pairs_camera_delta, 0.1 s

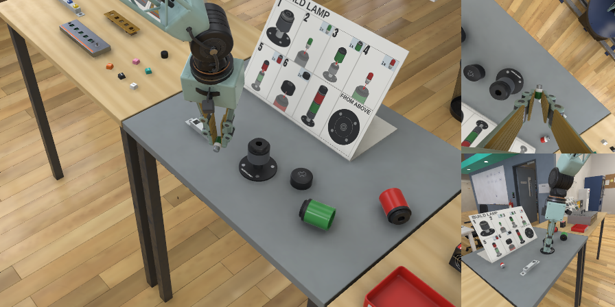R -28 -43 1385, 4 56 82, -96 -20 18, 18. Base. Camera 1009, 0 -72 -69

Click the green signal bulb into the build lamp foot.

position x=+10 y=-8 z=-15 rotation rx=+10.5 ry=+1.2 rz=-1.9 grip=-8 | base forward=+0 left=+0 turn_left=+0.0
